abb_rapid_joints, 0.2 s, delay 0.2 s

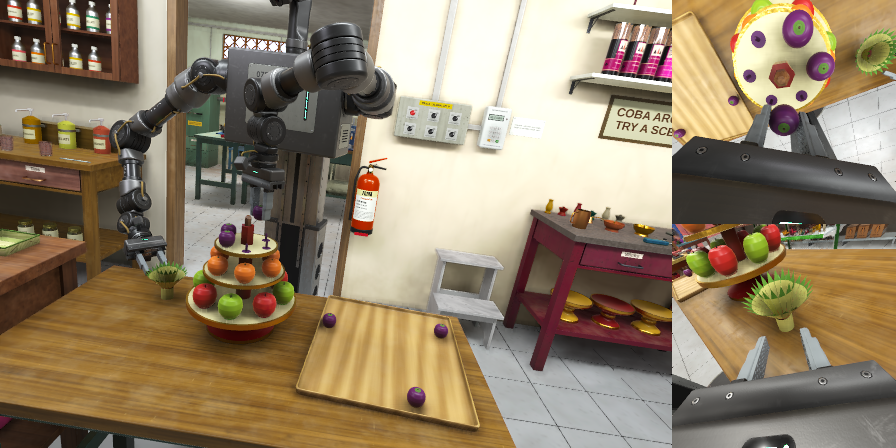R joints -2 57 -67 88 11 30 -151, 303 -280 54, 48 79 -37, 85 -52 0, 45. L joints 99 1 -109 129 -70 -5 9, 335 51 300, 0 0 -100, -44 -90 0, 36. Torso joints 875. Base. Camera 1208 440 578, -94 -20 -29, -25 96 13
T_ROB_R: MoveAbsJ [-1.7,56.9,-66.6,88.2,10.8,29.6,-151.0], vmax, fine, tool0;
T_ROB_R: g_MoveTo 44.6;
T_ROB_L: MoveAbsJ [98.8,1.1,-109.3,128.9,-69.8,-4.8,9.3], vmax, fine, tool0;
T_ROB_L: g_MoveTo 35.7;
Set_torso [875.3];
Set_base [0.0,0.0,0.0];

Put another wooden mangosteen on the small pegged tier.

T_ROB_R: MoveAbsJ [-1.8,56.9,-66.6,88.3,10.9,29.6,-151.1], vmax, fine, tool0;
T_ROB_L: MoveAbsJ [95.8,-3.8,-110.0,123.2,-69.8,-6.2,8.7], vmax, fine, tool0;
T_ROB_L: g_MoveTo 0.1;
Set_base [-0.2,0.0,0.0];
